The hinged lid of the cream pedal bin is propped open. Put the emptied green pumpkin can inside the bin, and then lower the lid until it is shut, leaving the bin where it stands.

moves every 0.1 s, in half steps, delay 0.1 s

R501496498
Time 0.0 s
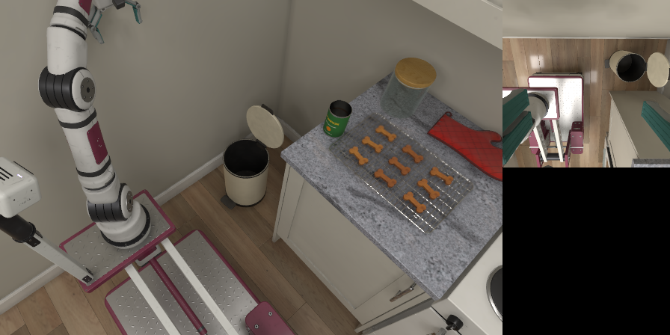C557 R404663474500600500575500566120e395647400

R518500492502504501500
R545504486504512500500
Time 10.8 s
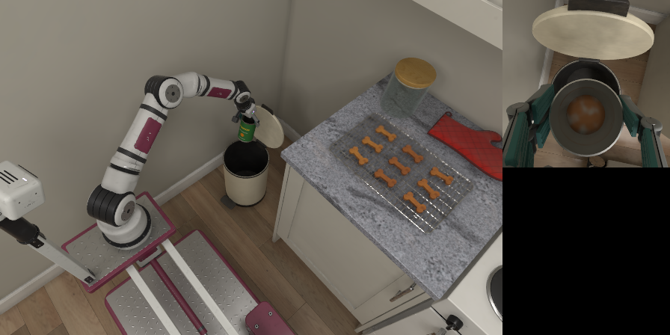C557 R501812514517596522580500440074e432705454

R501548498e507544499
R499540497e505540498
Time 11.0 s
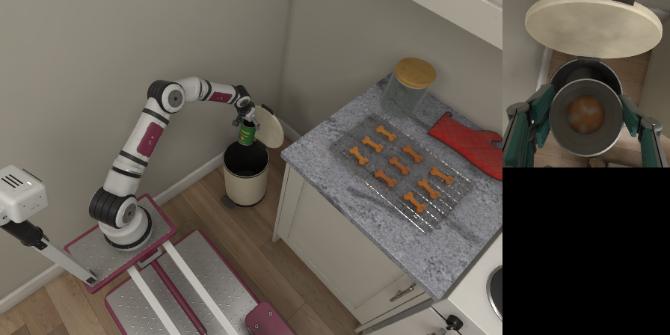C557 R502818514517596522580500440074e433711454

R499536497e503538497
R501540498e505542498
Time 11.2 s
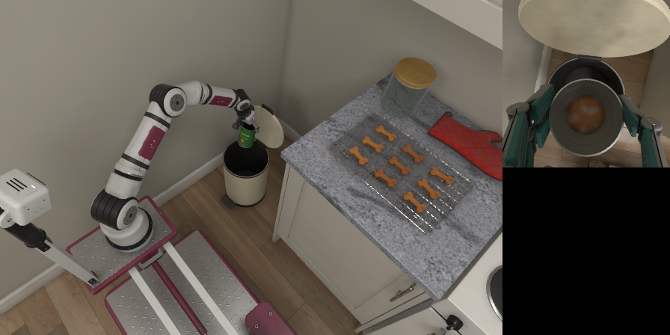C557 R501823514517596522580500440074e434715454

R501536498e505540498
R501534498e503538497
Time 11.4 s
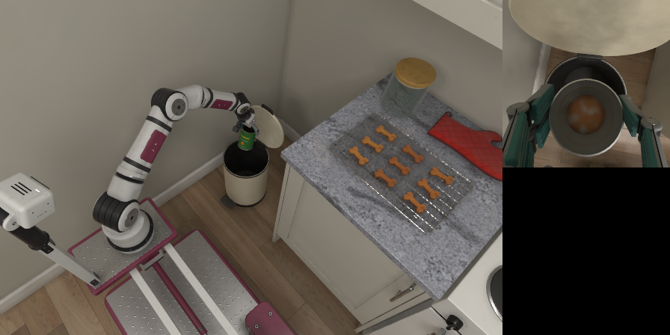C557 R502828514517596522580500440074e434719454

R501534498e503538497
R501538498e503540497
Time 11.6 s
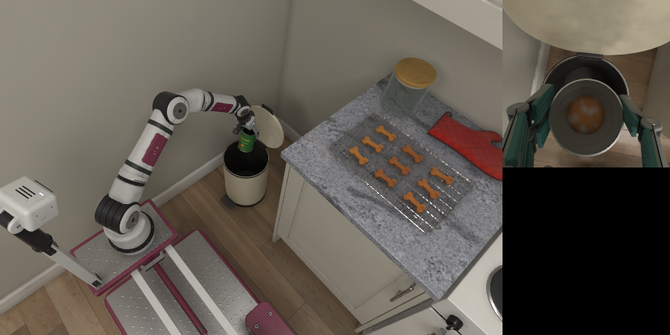C557 R502832514517596522580500440074e435724453

R499538497e505540498
R499536497e503538497
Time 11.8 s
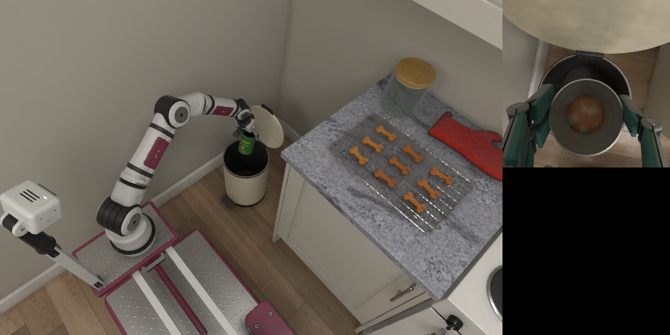C557 R502837514517596522580500440074e435728453

R501532498e503538497
R501532498e504538495
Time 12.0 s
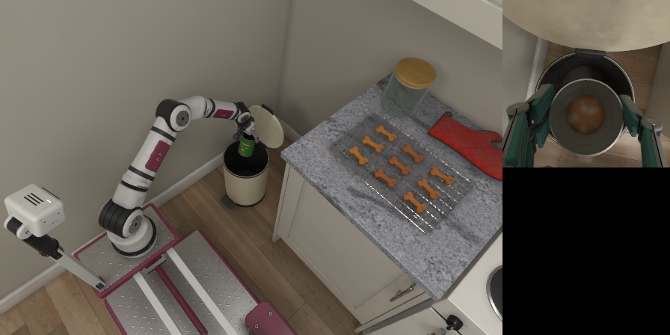C557 R502841514517596522580500440074e435732453

R499536497e506540496
R499534497e505538493
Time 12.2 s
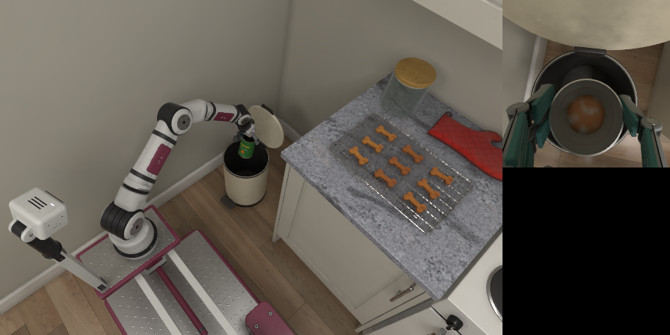C557 R502845514517596522580500440074e436736452

R501522498e503532493
R501510498e504518495
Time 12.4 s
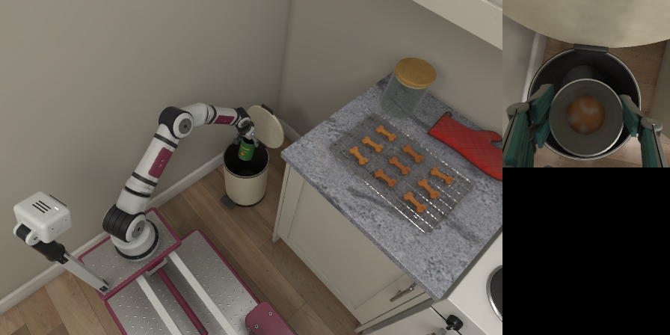C557 R502849514517596522580500440074e436741452

Re505506498
R500496500
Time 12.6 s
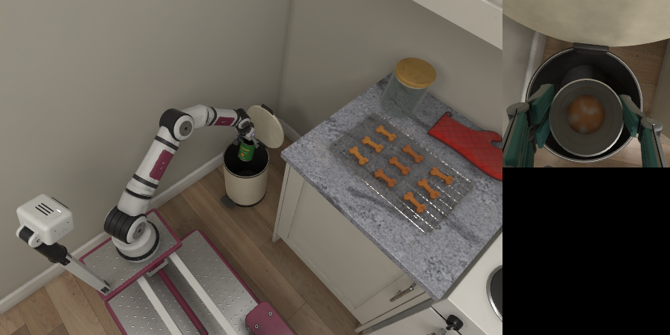C557 R502850514517596522580500440074e437743451

hold
hold
hold
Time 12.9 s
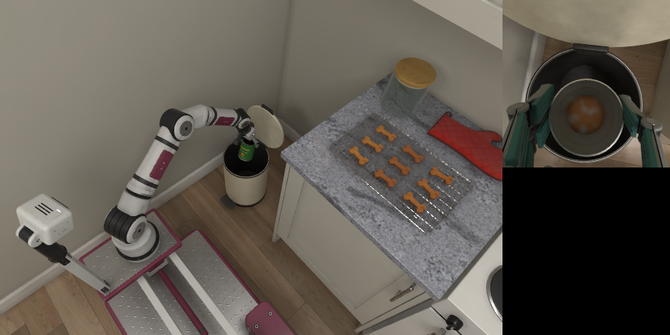C557 R502850514517596522580500440074e437743451

R500524500
R499554502
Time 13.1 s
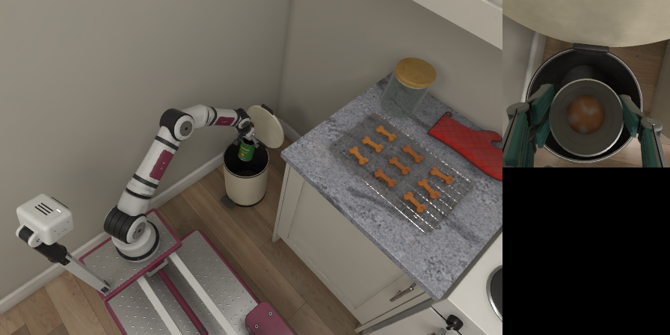C557 R502851514517596522580500440074e437743451

R498580504
R500592504
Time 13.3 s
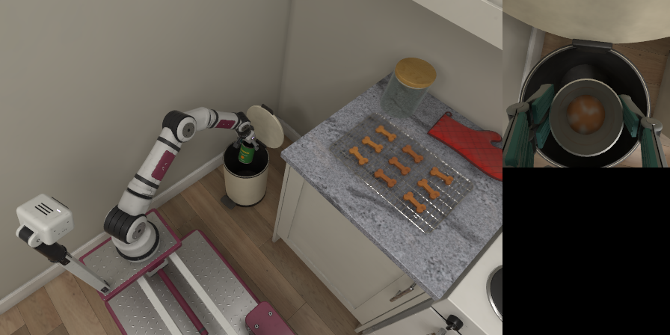C557 R501859514516596522580500440074e438747452

R500606500500498500500
R500606500
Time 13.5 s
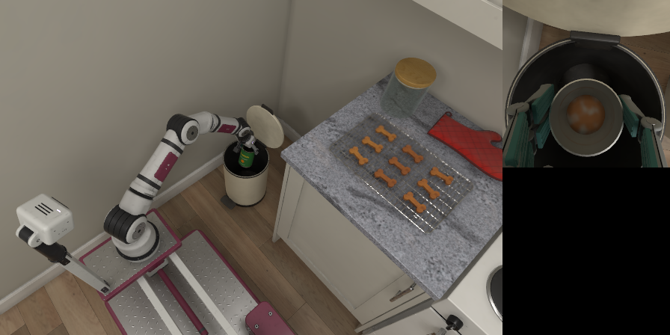C557 R501870515516596522580500440074e440754454

R501604498
R498602499
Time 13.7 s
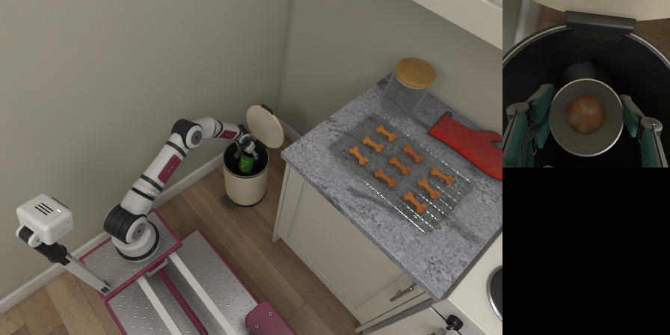C557 R502882515516596521580500440074e443763456

R498604499
R501604498
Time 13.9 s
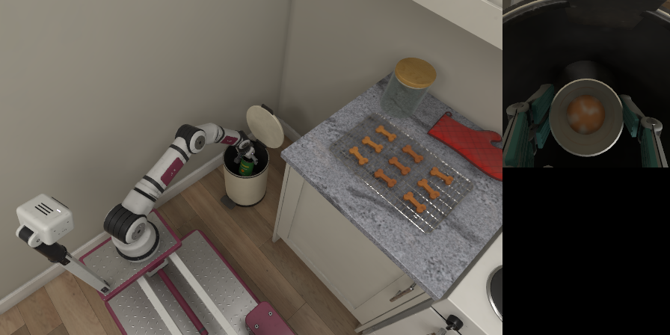C557 R501894515516596522580500440074e445772457

R503602499
R500604500
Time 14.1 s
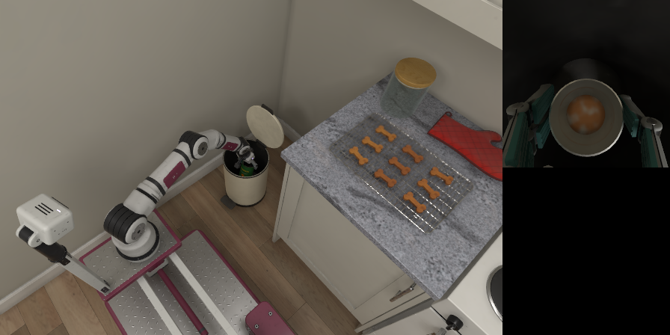C557 R502906515516596521580500440074e446783457

R498600499
R498590499
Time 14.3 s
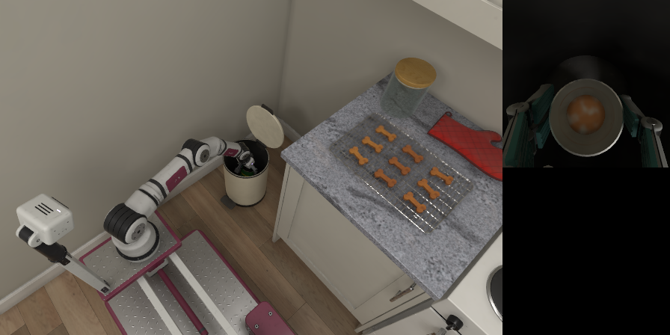C557 R501918515516596521580500440074e447795456

R500568500
R500546500
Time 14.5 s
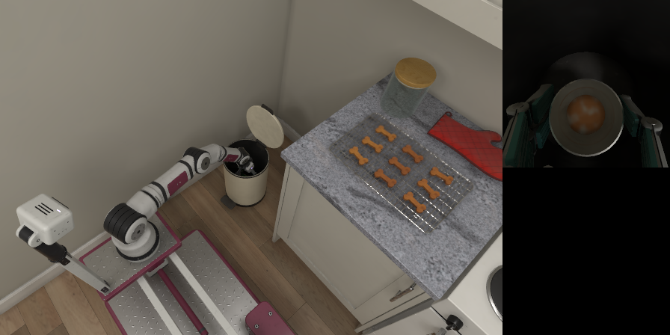C557 R501927514516596521580500440074e447806455

R502528501
R500518500500500500521
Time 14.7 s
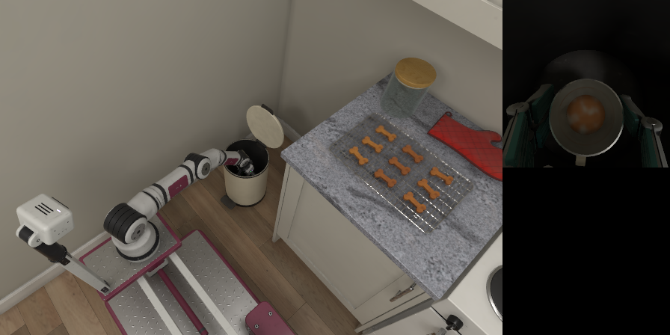C557 R501932515516596522580500440074e446814452

R500508500
hold
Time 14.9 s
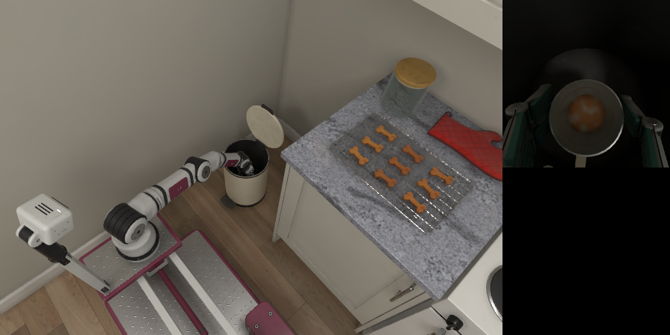C557 R501934515516596521580500440081e446819451

hold
hold
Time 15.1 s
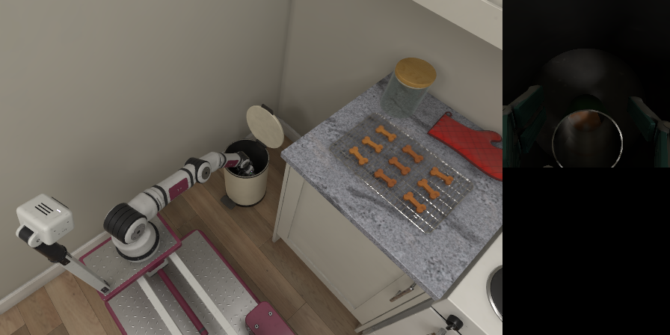C557 R501934515516596521580500440095e446820451

hold
R501470498
R501440498
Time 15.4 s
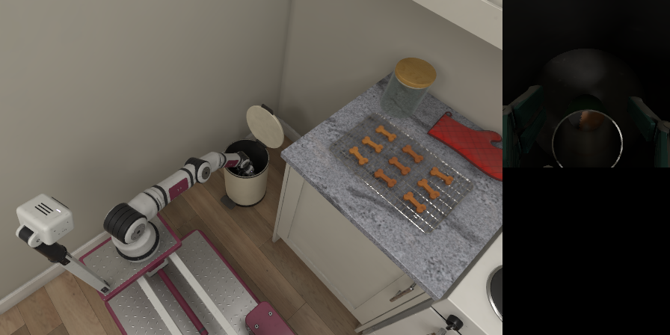C557 R502934515516596522580500440095e446820451

R500412500
R498400499500500500500
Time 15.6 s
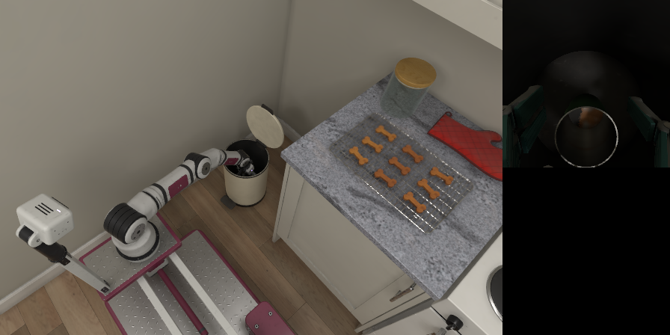C557 R502929515517596522580500440095e447811453

R500392500
R501390498498498499497
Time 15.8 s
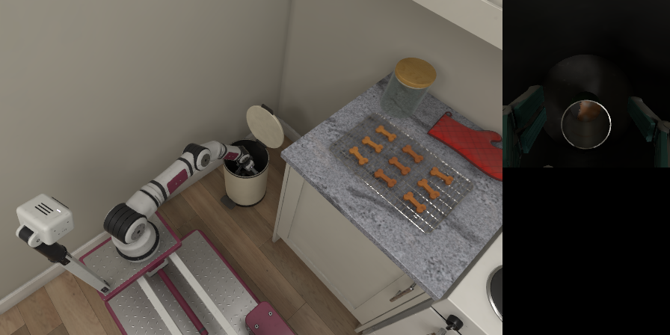C557 R502918515517596522580500440095e447798456

R501390498497492497500
R501392498495486496493
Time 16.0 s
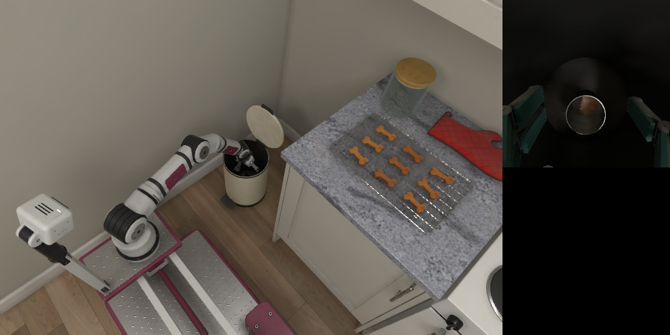C557 R502907515517596522581500441095e447786457

R501390498496480494500
R501390498495476491495
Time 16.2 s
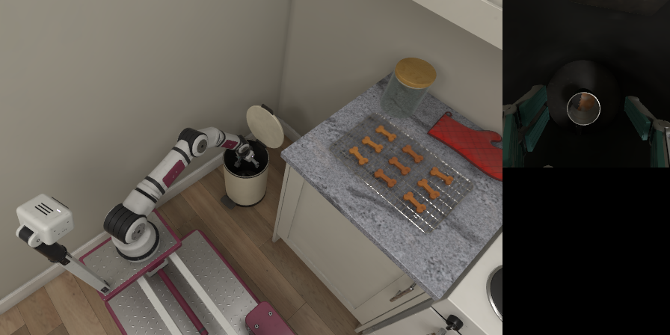C557 R501895515518596522584497445088e446775457

R501392498494472489500e476420495
R501392498492468488495
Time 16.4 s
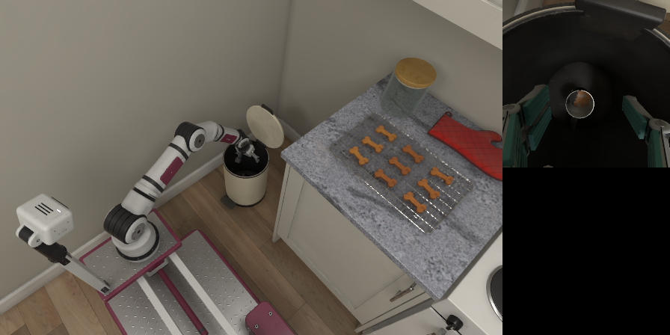C557 R501884514519596523588494453083e444765455

R503392499492466488500
R500392500494468489495
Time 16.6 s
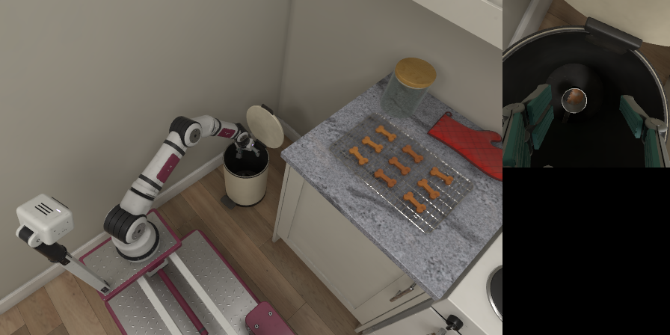C557 R502872514521595523593488464078e442756454

R501392498494468489500
R501390498492466488495
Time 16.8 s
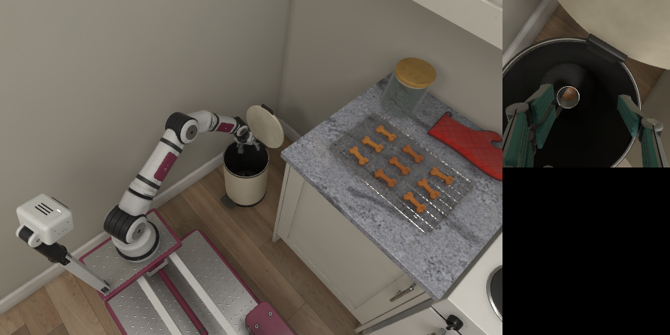C557 R502861514522595523596483477073e440747452

R501390498492468488500
R500392500494468489495
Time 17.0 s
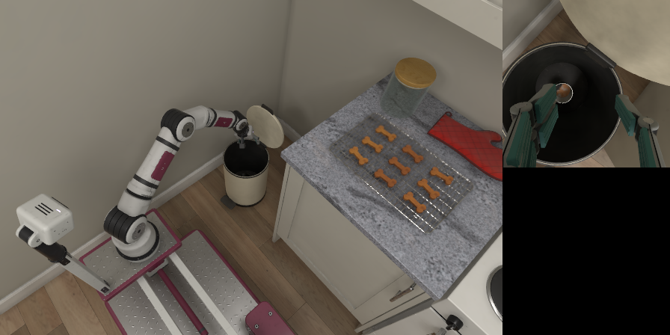C557 R502849514524594524597478490067e438740449

R501394498494468489500
R503392497494468487495
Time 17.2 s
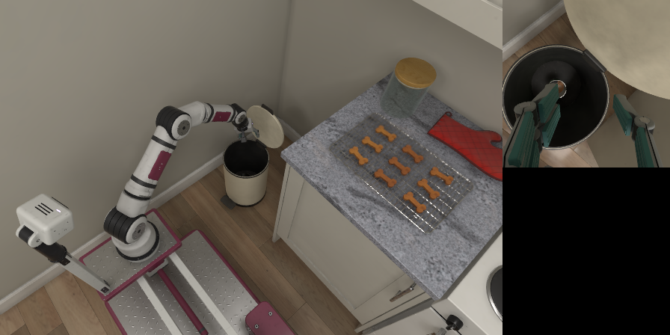C557 R502838514525594524597474502062e436733445

R504396502494468487500
R507402505492468488496
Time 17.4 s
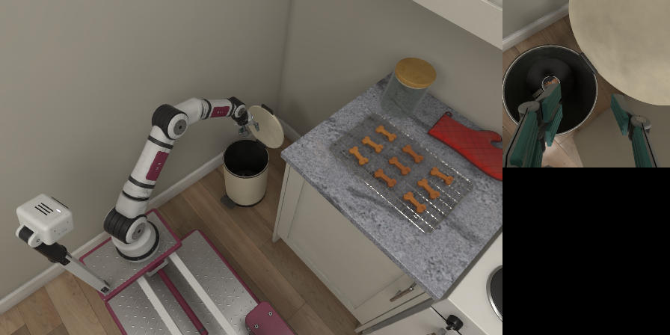C557 R502826514527593526594469515057e434727441

R513414512492468488500
R520424519494466487496
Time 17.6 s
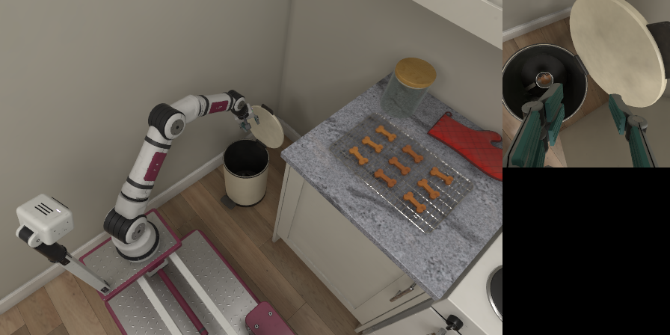C557 R502816515528592526590465527053e433723438

R526438526494466489500
R534448533494468489497
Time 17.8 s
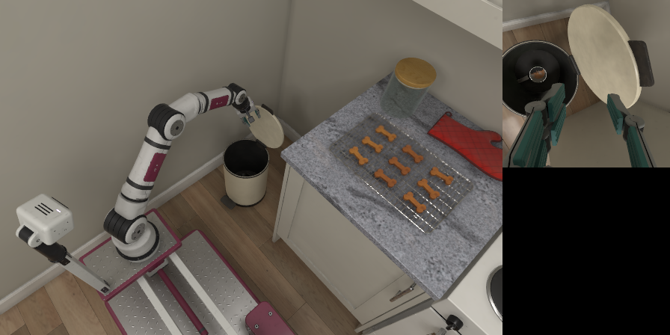C557 R505808517529592528584462539049e434722436

R541464543494468487500
R545476549494468487500
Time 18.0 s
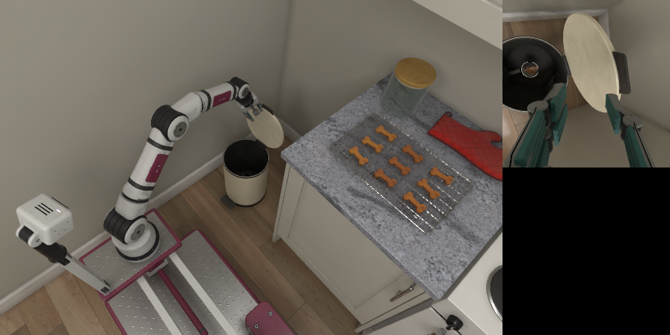C557 R508803521529591529576460550046e437724437

R539486542496474490500
R530492532499482493500
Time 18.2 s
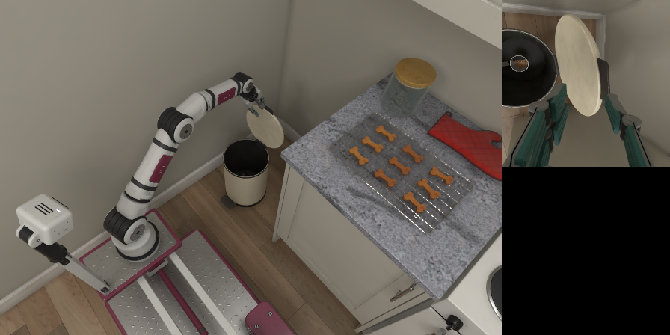C557 R513800526530591530568458560046e441730440

R517494516
hold
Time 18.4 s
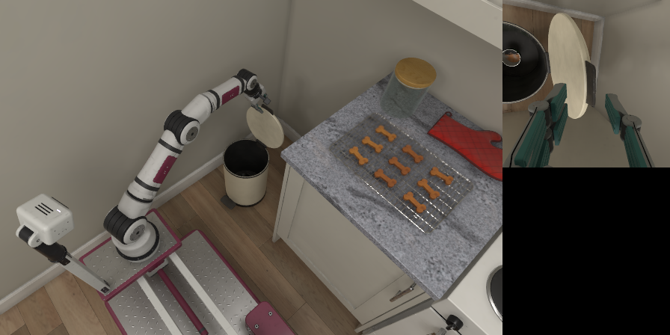C557 R516800530530590531562457566046e444736442

hold
R498496499
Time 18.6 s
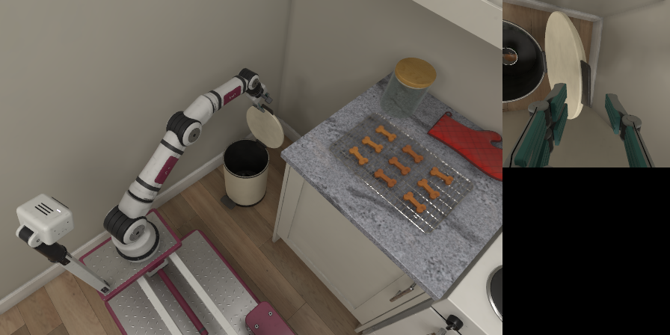C557 R517800530530590532561456566046e445737442

R500498500500500500495
R505510504
